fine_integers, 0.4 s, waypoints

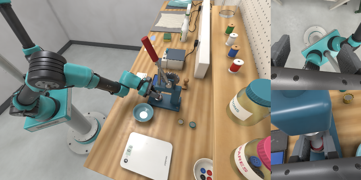R 762 -377 953, 73 -52 -45, -58 -81 1, 26. L 333 36 1442, 26 -33 -91, -67 -74 7, 94. Camera 586 -786 1572, 8 61 -79, 95 -28 -12
76250,-37725,95337,23146,-7363,14239,2638,33309,3563,144241,26907,-10053,5424,9400

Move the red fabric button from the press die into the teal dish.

71351,-35328,98875,23379,-7435,13948,0,33302,3565,144243,26908,-10054,5427,9400
